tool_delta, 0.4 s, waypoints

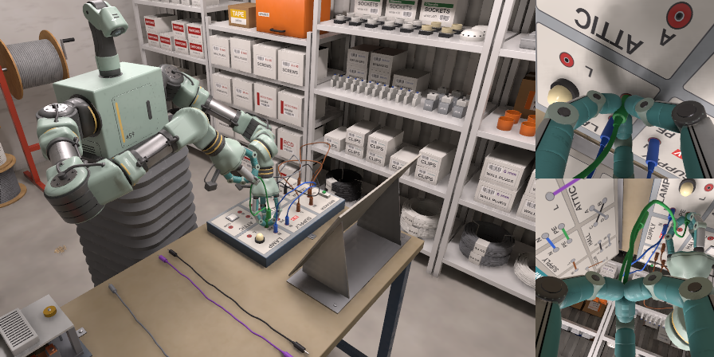R -40 533 911, 59 76 28, -43 0 90, 0, tips 0 -9 134, 7 4 133, -6 4 134. L -13 781 1060, 3 95 -30, -20 30 93, 6, tips 0 9 144, 10 -7 145, -11 -8 145. Base. Camera 841, -1 50 86, 100 1 0

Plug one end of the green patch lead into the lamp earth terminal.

R500499501t500507495i492496493m510494492 L500503506498501500494t500496498i493504497m506504497 B500500500
